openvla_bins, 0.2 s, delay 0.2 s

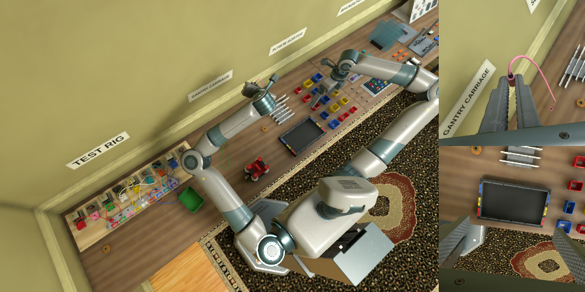R 530 -247 1147, 0 40 91, 81 -54 24, 128. L 156 -272 1000, 1 -47 88, 93 34 17, 11. Base. Camera 1353, 0 -40 -92

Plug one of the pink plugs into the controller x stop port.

128 128 128 128 128 128 255 129 126 116 129 137 117 0 128 128 128
